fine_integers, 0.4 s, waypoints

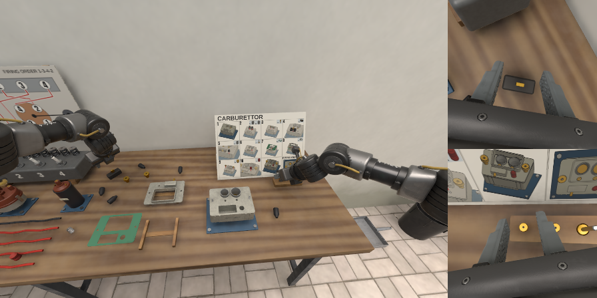R 670 -182 906, 54 24 -81, 40 -92 0, 37. L 625 613 945, 28 51 -81, 88 -47 0, 50. Base. Camera 135 10 1476, 77 9 -63, 12 -99 0
67024,-18210,90614,-28082,-5838,-9206,3656,62491,61274,94459,-23377,-13959,-7587,4966,0,0,0

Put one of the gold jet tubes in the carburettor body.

67019,-18227,90568,-28116,-5852,-9203,0,62487,61257,94471,-23385,-13925,-7556,4966,0,0,-2
